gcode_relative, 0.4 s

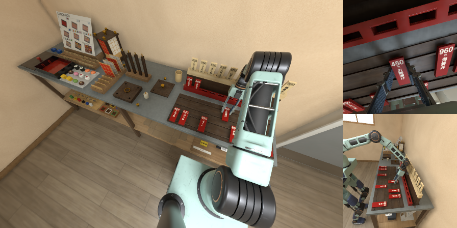R 556 -36 34, -35 0 -94, 1 -100 0, 41. Base. Camera -16 161 718, 49 20 -85, 38 -92 0

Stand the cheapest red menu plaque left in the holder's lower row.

G91 G1 X1.0 Y6.1 Z41.1 A-0.4 B-6.2 C0.0 S31.5
